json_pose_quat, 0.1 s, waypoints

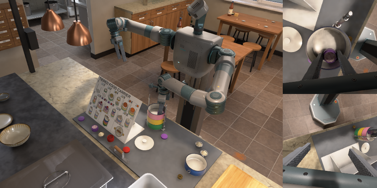R 395 -399 343, -1 35 -94, 39 86 32, 128. L 458 57 135, 0 0 -100, -87 -50 0, 49. Base. Camera 1393 709 1102, -60 -54 -59, -69 72 4
{"right": {"position": [0.395, -0.399, 0.343], "rotation": [0.042, -0.194, -0.965, -0.173], "gripper": 0.128}, "left": {"position": [0.458, 0.057, 0.135], "rotation": [0.000, 0.866, -0.500, -0.002], "gripper": 0.049}, "base": [0.000, 0.000, 0.000]}

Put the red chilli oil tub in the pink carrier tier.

{"right": {"position": [0.409, -0.373, 0.342], "rotation": [0.038, -0.191, -0.965, -0.175]}, "left": {"position": [0.457, 0.057, 0.135], "rotation": [0.001, 0.868, -0.496, 0.000]}}
